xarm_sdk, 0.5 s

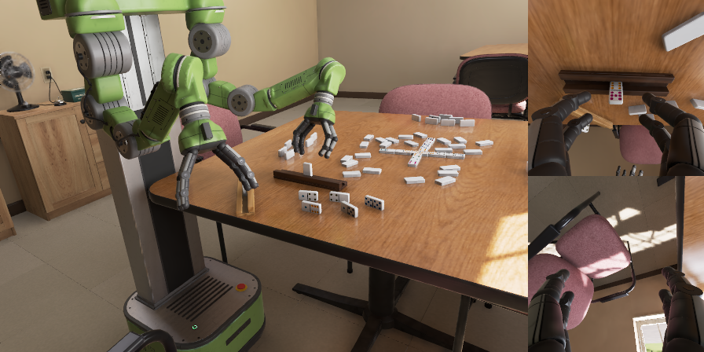R 526 -284 911, 40 -18 -90, 41 91 0, 126, tips 18 -74 147, 18 74 147, -18 74 147, -18 -74 147. L 457 196 843, -1 -50 -87, 100 -1 0, 72, tips 18 45 147, 18 -44 147, -18 -43 147, -18 44 147. Camera 1053 -776 1219, -59 72 -36, 79 60 -9
right.set_servo_cartesian([525.7, -283.6, 911.4, -179.8, 25.9, 155.9])
right.set_gripper_position(850)
right.move_thumb(18.4, -73.8, 146.7)
right.move_index(18.4, 73.6, 146.7)
right.move_middle(-18.4, 73.7, 146.7)
right.move_ring(-18.4, -73.7, 146.7)
left.set_servo_cartesian([457.4, 196.2, 843.0, -179.9, 30.0, 89.4])
left.set_gripper_position(486)
left.move_thumb(18.4, 44.5, 146.9)
left.move_index(18.4, -43.6, 146.7)
left.move_middle(-18.4, -43.2, 147.0)
left.move_ring(-18.4, 43.8, 147.2)

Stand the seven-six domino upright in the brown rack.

right.set_servo_cartesian([525.8, -283.7, 911.4, -179.8, 25.9, 155.9])
left.set_servo_cartesian([457.6, 201.1, 861.3, -179.7, 30.1, 89.3])
left.set_gripper_position(501)
left.move_thumb(18.4, 45.4, 146.8)
left.move_index(18.4, -45.0, 146.6)
left.move_middle(-18.4, -44.6, 146.9)
left.move_ring(-18.4, 45.3, 147.1)
